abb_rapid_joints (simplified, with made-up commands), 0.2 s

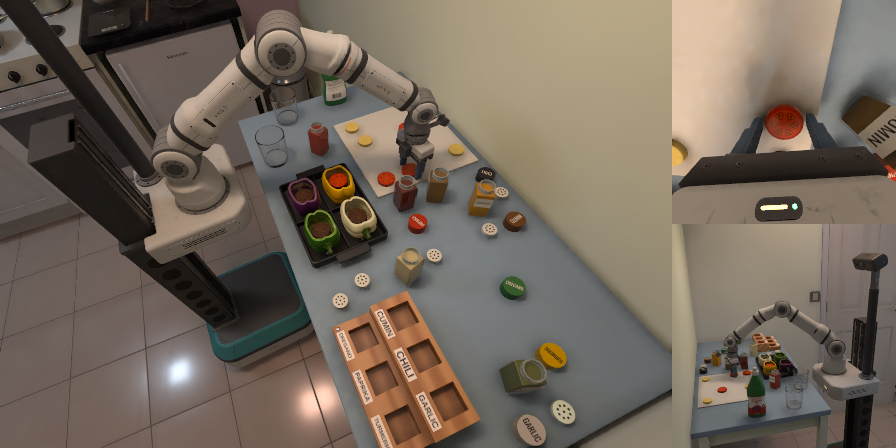R joints 19 48 80 0 52 -24, 663 -202 24, 0 0 -100, 10 -99 0, 63. Torso joints 605. Base. Camera 195 -772 787, 19 53 -83, 90 -43 -7
MoveAbsJ [18.5,47.6,80.2,-0.1,52.4,-24.4], v10, fine, tool0;
g_MoveTo 62.7;
Set_torso [605.0];
Set_base [0.0,0.0,0.0];

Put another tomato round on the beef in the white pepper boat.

g_MoveTo 52.0;
